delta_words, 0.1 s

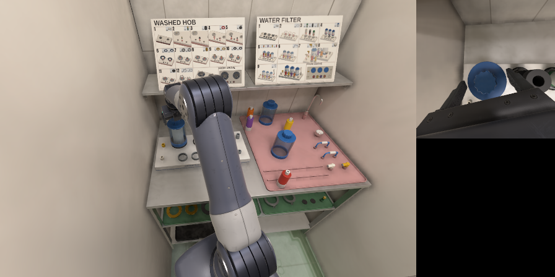R -166 532 674, -16 91 39, 92 0 39, 92. Base. Camera 738, 0 70 71, 100 0 0

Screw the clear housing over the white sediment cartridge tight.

R right 0 open 13
